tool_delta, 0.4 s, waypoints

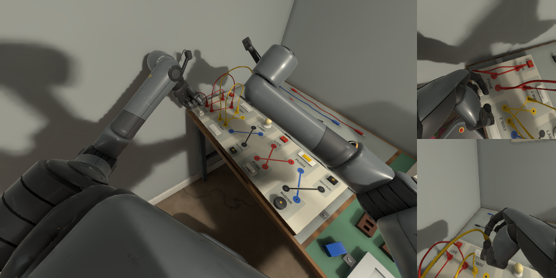R 155 330 514, -34 81 48, 80 -1 60, 0, tips 17 34 107, 25 56 109, 6 45 63, -14 43 56. L -33 429 503, 74 60 -29, 35 -72 -60, 9, tips 17 -28 108, 26 -65 109, 6 -43 75, -13 -40 67. Base. Head 28 52. Camera 1331, -1 79 61, 100 2 0

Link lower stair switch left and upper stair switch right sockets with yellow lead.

R453475559496527530500t501503499i500497499m500500500r500500500 L500500500500500500499t500500500i500500500m500500500r500500499
